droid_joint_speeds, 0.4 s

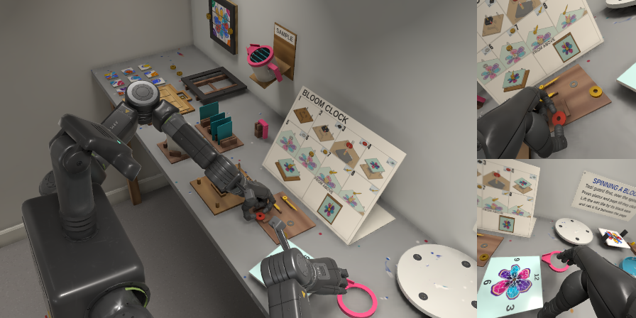R joints 109 72 -90 132 68 -71 88, 447 -225 132, 10 35 -93, 96 -27 0, 96, tips 15 -12 123, 21 106 124, 4 106 125, -13 107 122, -28 104 102. L joints 113 35 -117 112 57 -59 96, 519 97 14, -1 -12 -99, -100 -5 2, 13, tips 17 -27 107, 18 -65 108, 6 -44 66, -9 -40 59, -21 -40 53. Torso joints 220. Base. Camera -8 -670 979, 40 67 -63, 86 -51 0

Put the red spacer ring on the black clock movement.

[0.00, 0.00, 0.00, 0.00, 0.00, 0.00, 0.00, 0.00, 0.000, 0.000, 0.000, 0.000, 0.000, 0.000, 0.000, 0.000, 0.000, 0.000, 0.000, 0.000, 0.000, 0.000, 0.000, 0.05, 0.05, 0.00, 0.03, 0.05, 0.00, -0.05, 0.91, 0.000, 0.000, 0.000, 0.000, 0.000, 0.000, 0.000, 0.000, 0.000, -0.002, -0.003, 0.002, 0.000, 0.000, 0.000, 0.001, 0.000, 0.000, 0.000]
